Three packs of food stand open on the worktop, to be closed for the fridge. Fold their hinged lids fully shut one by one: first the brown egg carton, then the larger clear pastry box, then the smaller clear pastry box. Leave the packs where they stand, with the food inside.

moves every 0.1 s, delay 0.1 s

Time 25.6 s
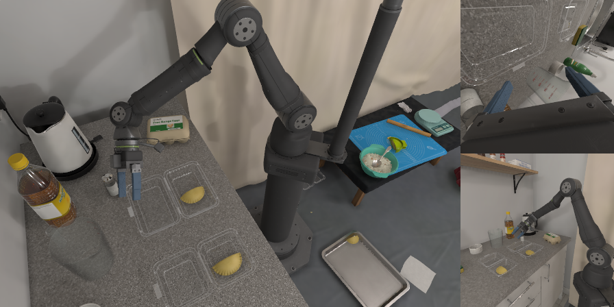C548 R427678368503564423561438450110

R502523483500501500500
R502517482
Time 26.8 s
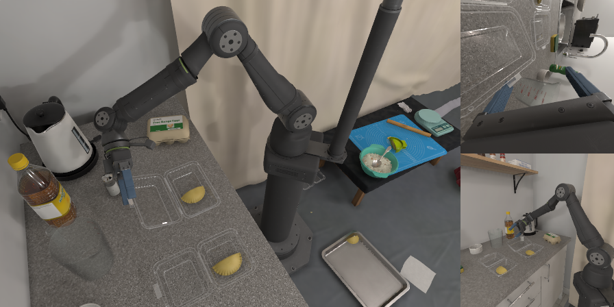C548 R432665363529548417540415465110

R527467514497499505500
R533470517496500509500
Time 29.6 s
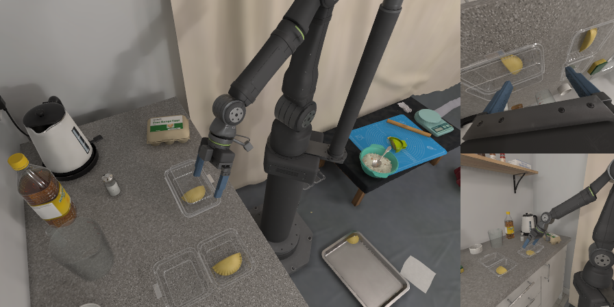C548 R480673378473584453556474421110

R476481458492496491500
R475485453490496490500
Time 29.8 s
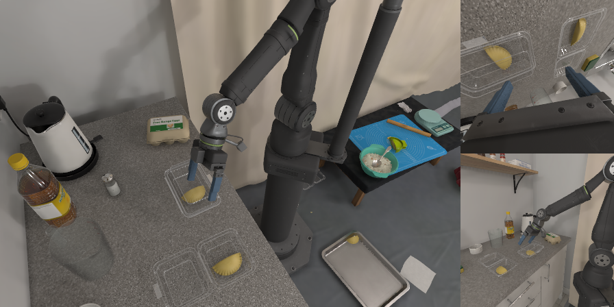C548 R474669368480583448556466425110

R475490453490495489500
R474491451489494488500
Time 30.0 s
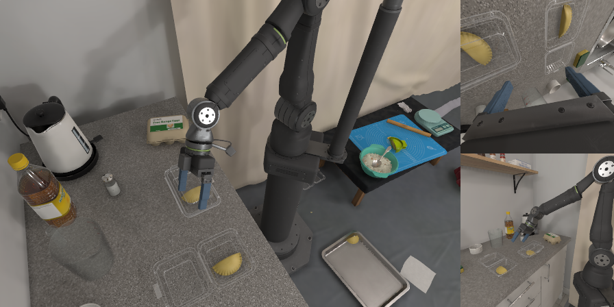C548 R469667358488580441556456429110

R474494451488494488500
R476496451488494488500
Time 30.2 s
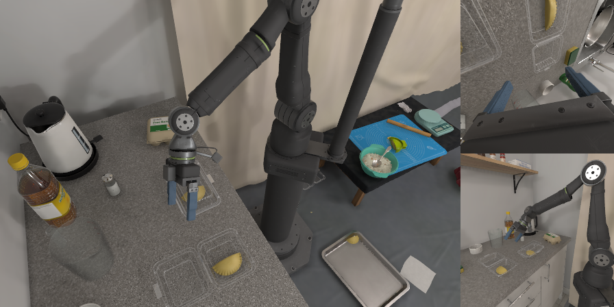C548 R463665348498575434554446436110

R477499450489494488500
R477503450490494488500
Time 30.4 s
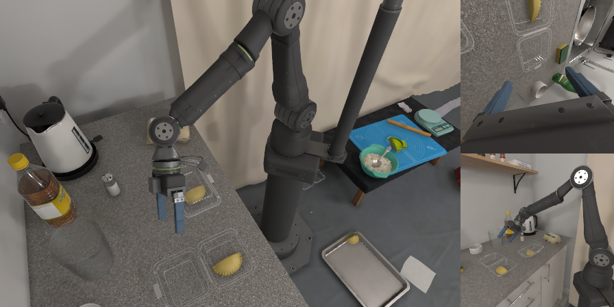C548 R458665337508570429551436443110

R480509452491494489500
R483514453492495490500
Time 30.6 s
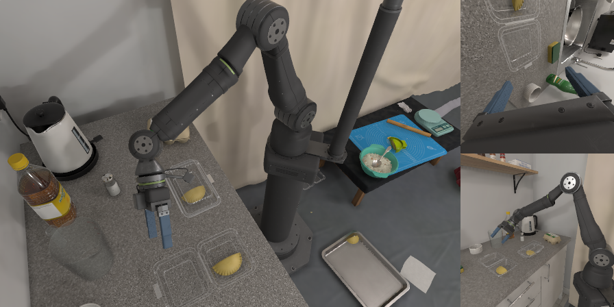C548 R454666326517564425548428450110

R491517464494497493500
R497517477496498496500
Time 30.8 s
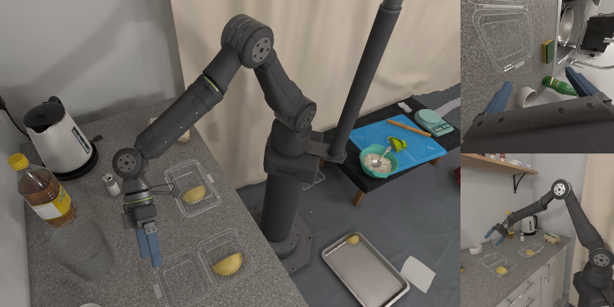C548 R451670318523559423545423455110

R500511489
hold
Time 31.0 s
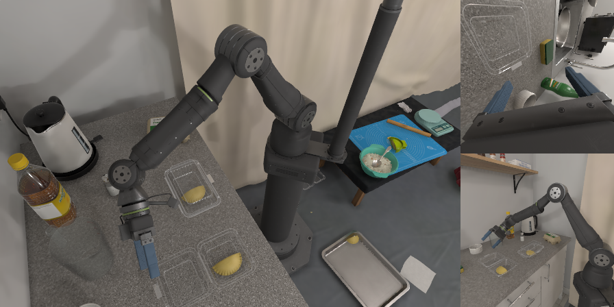C548 R451673315525558422544422456110

hold
R500500500
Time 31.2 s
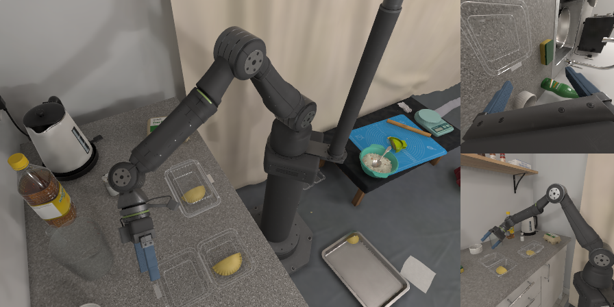C548 R451673315524558422544422456110

hold
hold
R502510495
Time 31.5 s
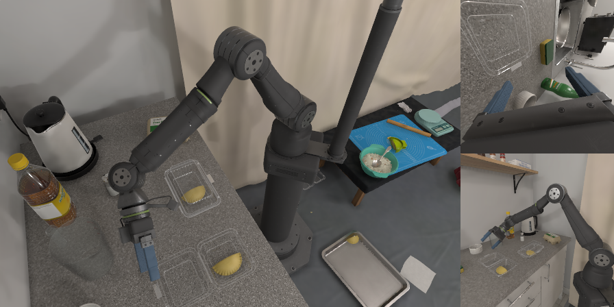C548 R451673315524558422544422456110

R505520490
R507525485
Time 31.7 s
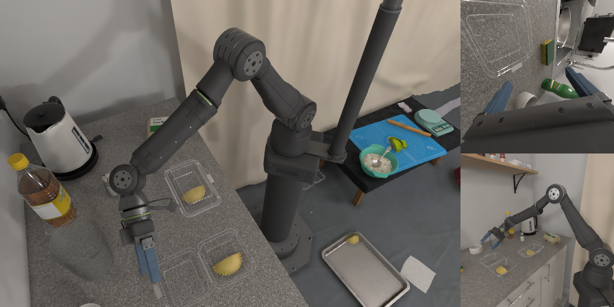C548 R452677313524558422544422456110

R507521483
R507515483
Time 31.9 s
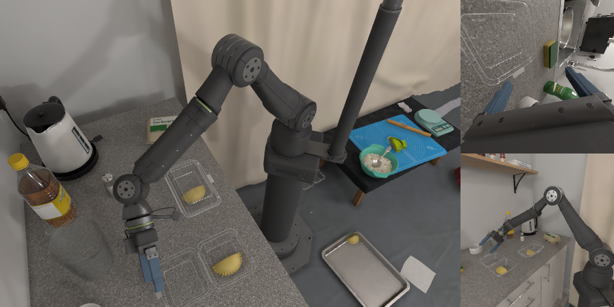C548 R454682309524558422544422456110

R508505487
R505493494498500498500
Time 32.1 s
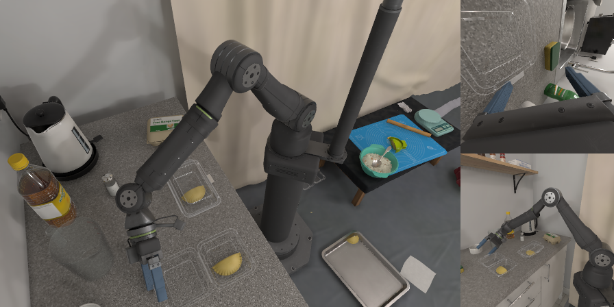C548 R455683306524558422544422456110

R503480500496499497500
R504468505494498495500
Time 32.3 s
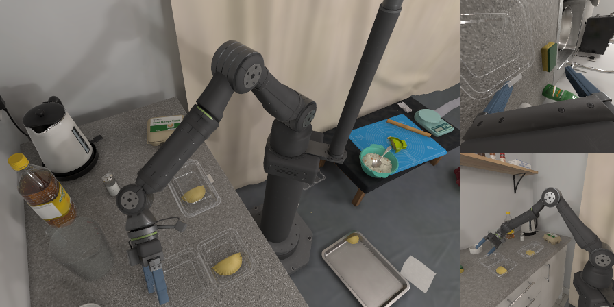C548 R456680306526555421543420459110

R508459508493498493500
R514458510495499497500
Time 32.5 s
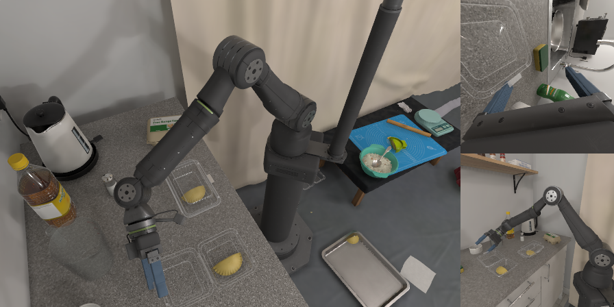C548 R458671307530549418539416463110

R521460511497499502500
R528464514497500506500
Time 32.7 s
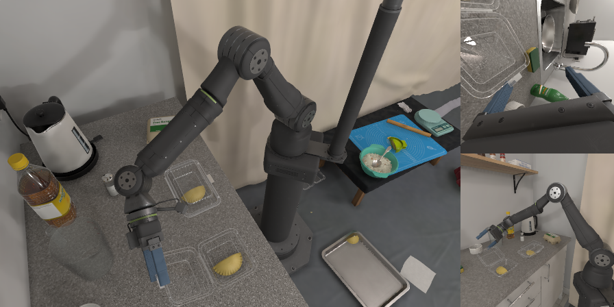C548 R462662310530548417541415466110

R532470517496500509500
R538475519496500512500
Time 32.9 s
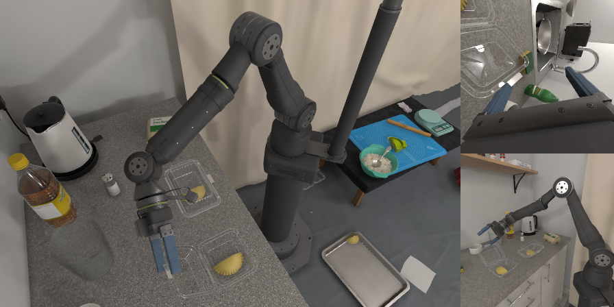C548 R469655313526547416546417468110

R542480520497501514500
R543488521499503514500
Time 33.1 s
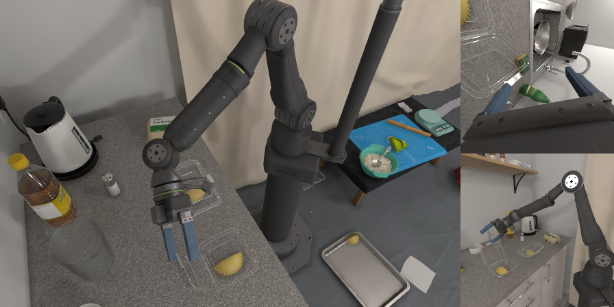C548 R478651318520547414554422470110

R544496521502504514500
R545505521507505511500
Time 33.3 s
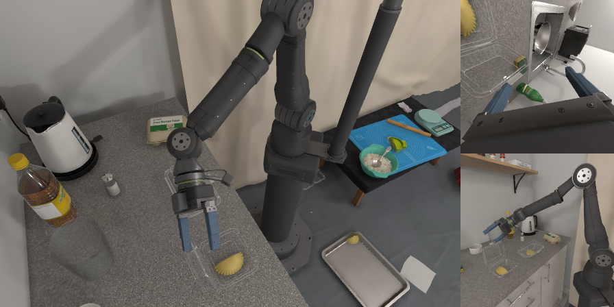C548 R487650322512550414561428467110

R543513519510506507500
R540522517512507506500
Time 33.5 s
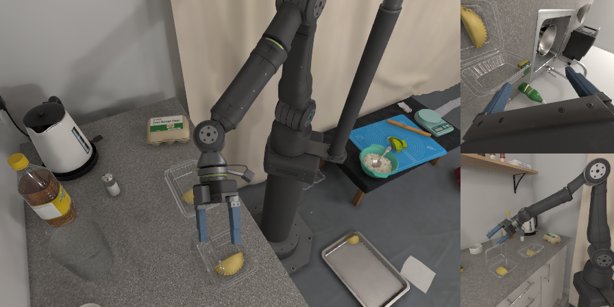C548 R497652327506556418563434459110

R536529513513508506500
R525529505513508506500
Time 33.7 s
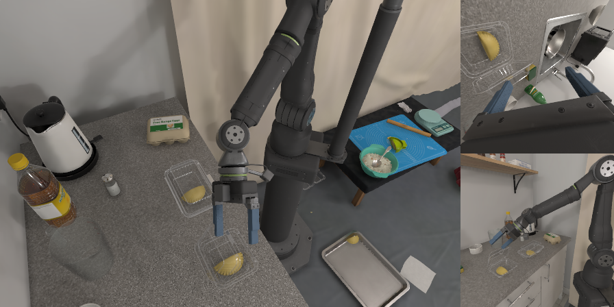C548 R505659330498564423563441449110

R516527498513508506500
R509526493513508506500
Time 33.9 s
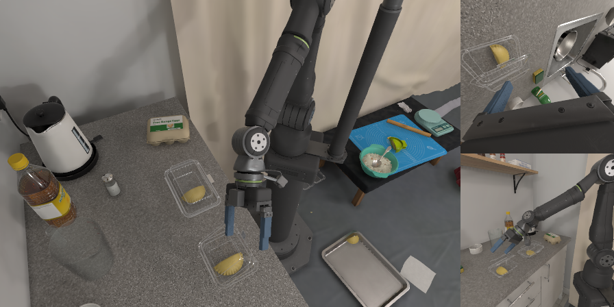C548 R508664330491571430563449441110

R504526490513508506500
R500525490511507506500
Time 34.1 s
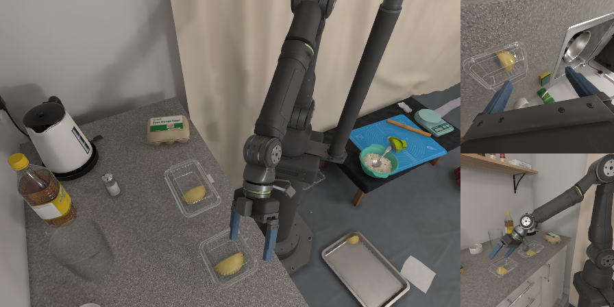C548 R510670327484576437561458433110

R498524493509506505500
R498522497506504503500
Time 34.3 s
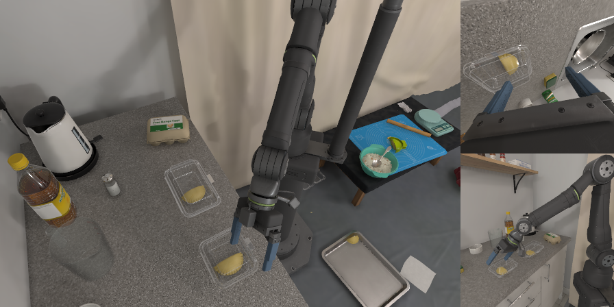C548 R510675326478580444560465428110

R499518499
R500514500501501500500
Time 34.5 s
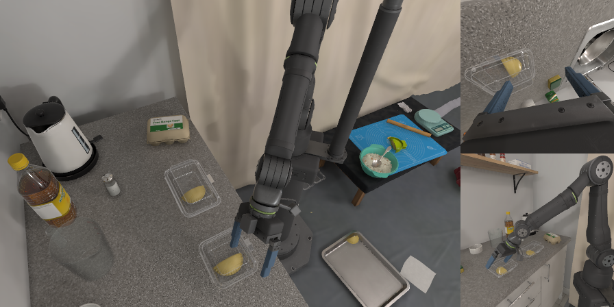C548 R509678325476580446559468426109

R500513500
hold
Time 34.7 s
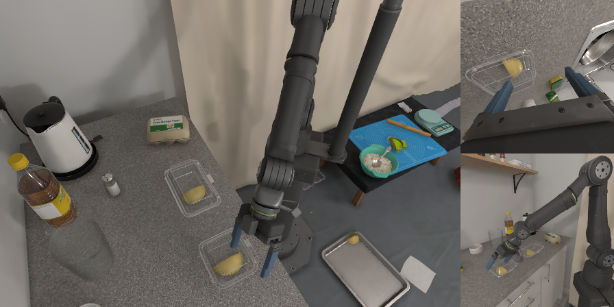C548 R509678325474581447559470425108

hold
hold
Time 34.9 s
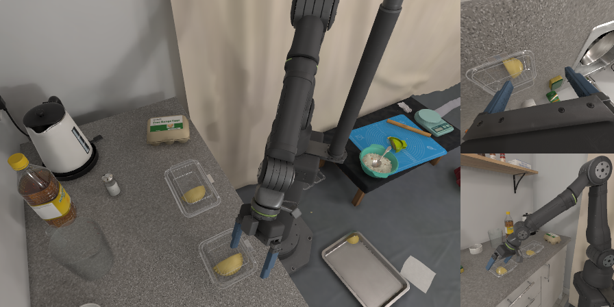C548 R509679325474581447559470425108

hold
R500499500
R501487501
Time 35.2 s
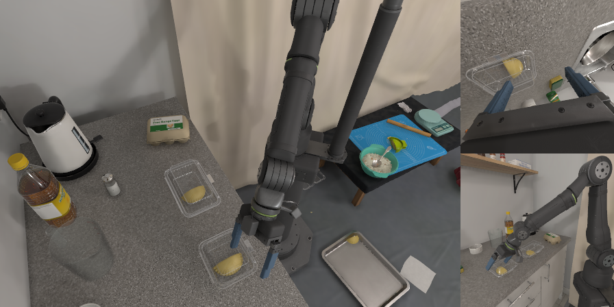C548 R509678325474581448559470425109

R501471502
R502460506
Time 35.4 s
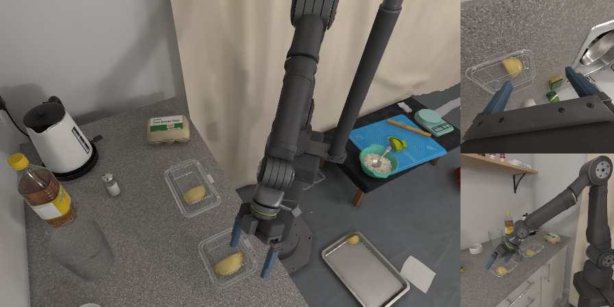C548 R509675326475581447559469425110

R504454512
R506455517
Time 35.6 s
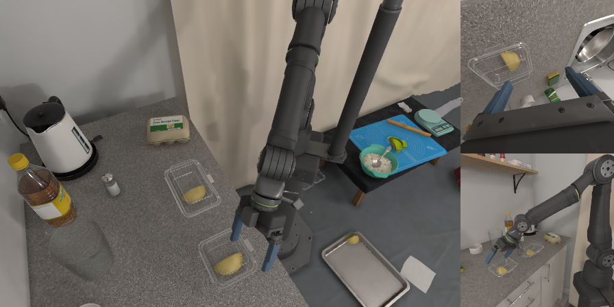C548 R510665327476581446558468425110

R507463518
R506472517
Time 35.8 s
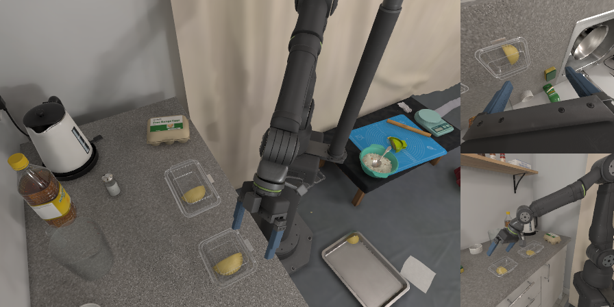C548 R511656331476581446558468426110

R504485510
R501496503
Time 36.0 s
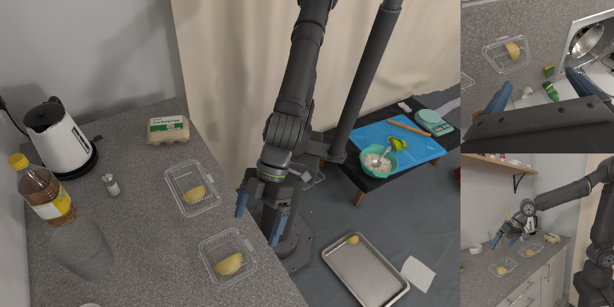C548 R512651335476581446559468426110

hold
hold
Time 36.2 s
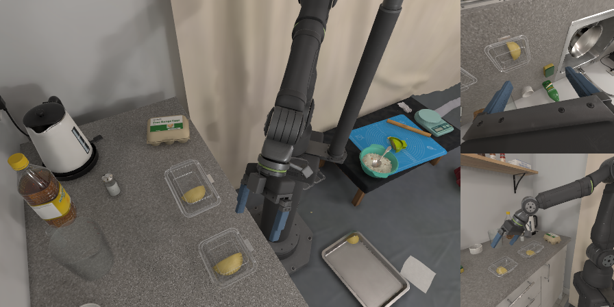C548 R513650335476581446559468426110

hold
hold
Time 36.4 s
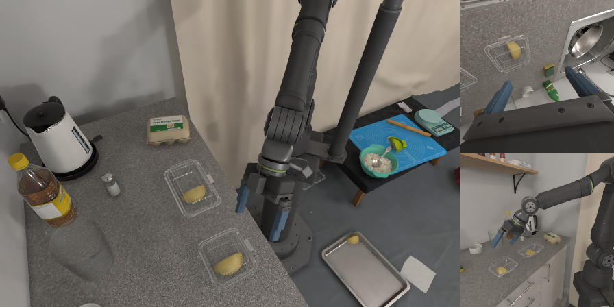C548 R513650335476581446558468426110

hold
hold
